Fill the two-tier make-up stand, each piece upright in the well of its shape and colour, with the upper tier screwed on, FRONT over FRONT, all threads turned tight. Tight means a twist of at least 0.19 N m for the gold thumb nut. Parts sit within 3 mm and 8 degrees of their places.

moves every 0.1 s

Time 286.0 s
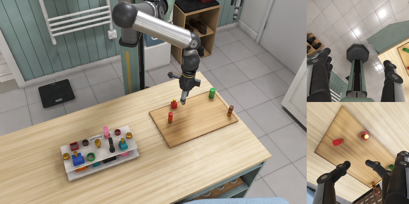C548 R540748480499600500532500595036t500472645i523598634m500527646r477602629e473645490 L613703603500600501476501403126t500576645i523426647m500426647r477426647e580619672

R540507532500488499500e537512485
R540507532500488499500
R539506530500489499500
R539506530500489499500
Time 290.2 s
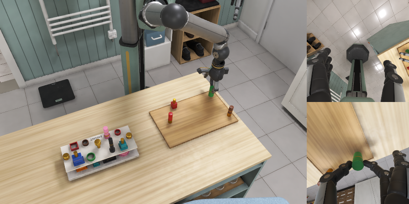C548 R576758507501600500494500600023t500479645i523588640m500519646r477588640e517644489 L613703603500600501476501403126t500576645i523426647m500426647r477426647e580619672

R463481476500499500500i500493504r500496502
R457486471i500493504r500495503
R456488471500499501500i500497502r500495503e449508494
R458489473499498501500i500497501e455500502
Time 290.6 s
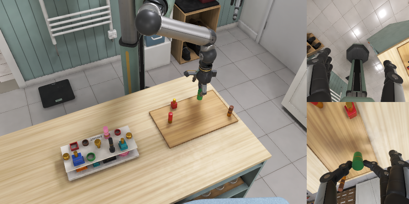C548 R557753494501600501492500600023t500479645i523582644m500519646r477583643e493647485 L612703602500600501476501403126t500576645i523426647m500426647r477426647e580619672

R459488473e458493508
R457488472499499501500i500499500r500499500e459489513
R455488471500499501500i500498501e462485517
R454488470500499501500
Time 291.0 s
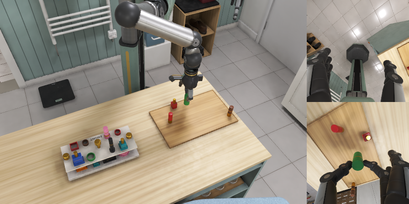C548 R539748481501600500490500600023t500479645i523579645m500519646r477581644e474643491 L613703603500600501476501403126t500576645i523426647m500426647r477426647e580619672

R455488471500498500500r500498501
R455488470
R456487471499499501500
R456487471499499501500
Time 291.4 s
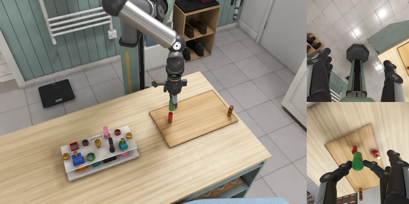C548 R519743467500600500488500599023t500479645i523578645m500519646r477579645e461636500 L612703603500600501476501403126t500576645i523426647m500426647r477426647e580619672

R456488471
R456488470500499500500
R456487471500498500500
R456488471
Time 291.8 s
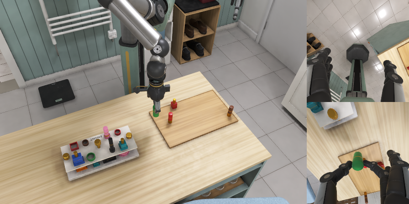C548 R500738454500600500486500599023t500479645i523578645m500519646r477579645e456632507 L612703603500600501476501403126t500576645i523426647m500426647r477426647e580619672

R456488471499499500500
R456488471499498500500
R456488471
R456487471499499501500
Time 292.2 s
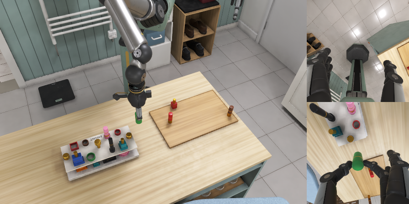C548 R481733440501600500484500599023t500479645i523578645m500519646r477579645e456631509 L613703603500600501476501403126t500576645i523426647m500426647r477426647e580619672

R456488471499499501500
R456488471500499500500
R457488471500499500500
R456488470499498500500
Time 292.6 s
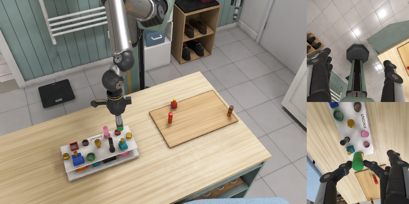C548 R461728426500600500482500598023t500479645i523578645m500519646r477579645e460632504 L613703603500600501476501403126t500576645i523426647m500426647r477426647e580619672

R455488471
R456491471499499501500
R456495471499499501500
R460508473499499500500
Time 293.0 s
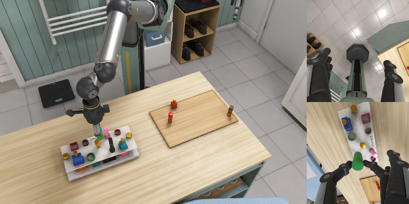C548 R442725413500600500480500598023t500479645i523578645m500519646r477579645e466642494 L613703603500600501476501403126t500576645i523426647m500426647r477426647e580619672

R462522475499499500500
R473534483
R486540491
R494534497
